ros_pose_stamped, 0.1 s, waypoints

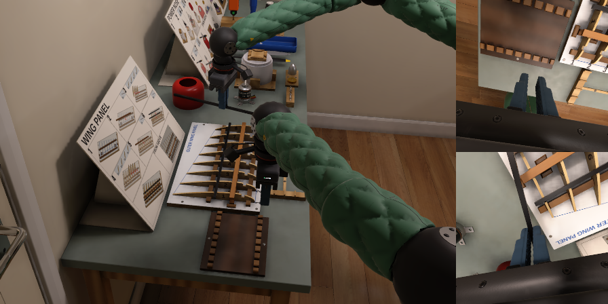R 944 -144 74, 0 0 -100, 7 100 0, 6. L 699 269 117, 0 0 -100, 21 -98 0, 14. Camera 536 1076 878, 24 -75 -61, -95 -32 2
right_pose: {position: {x: 0.9437, y: -0.1440, z: 0.0745}, orientation: {x: 0.036, y: 0.999, z: 0.000, w: 0.001}}
right_gripper: {position: 0.0058}
left_pose: {position: {x: 0.6991, y: 0.2691, z: 0.1167}, orientation: {x: 0.995, y: 0.105, z: 0.002, w: 0.001}}
left_gripper: {position: 0.0138}

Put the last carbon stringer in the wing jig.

right_pose: {position: {x: 0.9099, y: -0.1013, z: 0.0752}, orientation: {x: 0.196, y: 0.981, z: 0.002, w: -0.002}}
right_gripper: {position: 0.0000}
left_pose: {position: {x: 0.6999, y: 0.2687, z: 0.1164}, orientation: {x: 0.995, y: 0.102, z: 0.002, w: -0.001}}
